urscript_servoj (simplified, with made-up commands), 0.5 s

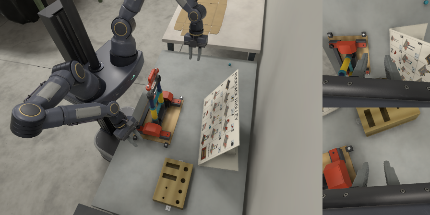R joints 52 54 46 135 47 -51 -85, 410 -229 152, 48 0 -88, 0 -100 0, 31. L joints 24 23 14 104 -17 49 98, 447 276 290, 7 -21 -98, 99 16 4, 34. Torso joints 586. Base. Camera 855 -544 1095, -39 46 -80, 84 54 -10
right: servoj([0.9099, 0.9392, 0.8019, 2.3491, 0.8140, -0.8949, -1.4792])
right: rq_move(183)
left: servoj([0.4212, 0.3949, 0.2522, 1.8235, -0.2925, 0.8531, 1.7088])
left: rq_move(177)
set_torso([0.586])
set_base([0.000, 0.000, 0.0000])

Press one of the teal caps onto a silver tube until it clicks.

left: servoj([0.4644, 0.6123, 0.1021, 1.6240, -0.4820, 0.7956, 1.5987])
set_base([0.000, 0.000, -0.0003])
